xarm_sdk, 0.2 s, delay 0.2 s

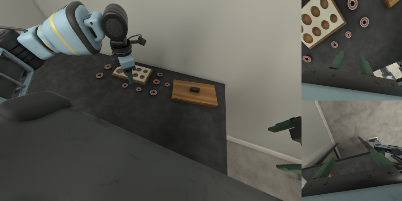R 397 -329 909, -2 0 -100, -100 0 2, 110. L 467 250 928, 0 -1 -100, -67 -74 1, 46. Base. Head 23 57. Camera 193 27 1257, 50 21 -84, 39 -92 0
right.set_servo_cartesian([396.6, -328.7, 908.7, 179.0, -0.1, -90.1])
right.set_gripper_position(850)
left.set_servo_cartesian([467.2, 250.1, 927.7, 179.6, -0.1, -42.4])
left.set_gripper_position(353)
base.move(0.0, 0.0, 0.0)
head.move(22.9, 57.2)

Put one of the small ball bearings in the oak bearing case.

right.set_servo_cartesian([395.4, -328.7, 909.1, 179.1, -0.1, -90.1])
left.set_servo_cartesian([466.0, 250.1, 928.3, 179.7, -0.2, -42.4])
base.move(24.2, -1.3, -0.2)
